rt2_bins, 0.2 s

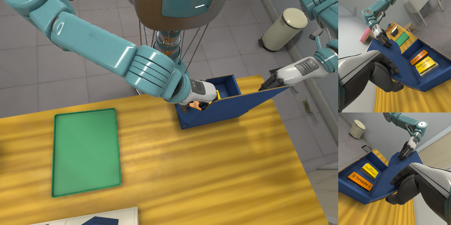R 548 -101 1019, 14 13 -98, 10 98 14, 33, tips 11 17 124, 21 62 125, 5 68 126. L 548 129 1020, 14 -13 -98, -11 98 -14, 31, tips 11 -17 124, 21 -59 125, 5 -66 126. Base. Camera 676 -268 1449, -28 19 -94, 25 96 12

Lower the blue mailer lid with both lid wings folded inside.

0 127 130 128 130 128 126 183 128 128 128 128 126 128 127 126 128 128 126 127 127 128 130 189 128 128 128 128 130 128 127 129 128 128 128 128
